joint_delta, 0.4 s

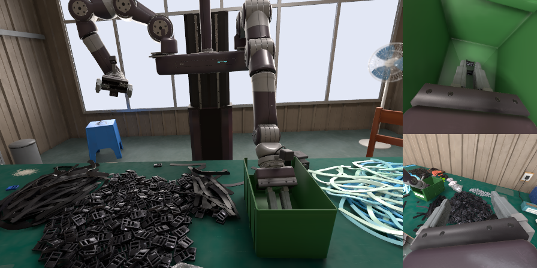R joints 76 56 25 122 -94 -79 140, 318 -320 315, 92 37 -15, 40 -88 27, 94. L joints -1 88 41 23 10 -19 172, 637 192 29, 72 5 -70, 4 -100 -2, 20. Torso joints 859. Camera 1081 49 405, -94 -8 -33, -7 100 -6

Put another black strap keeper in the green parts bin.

R499500500500500499501500 L502526481481494509506515
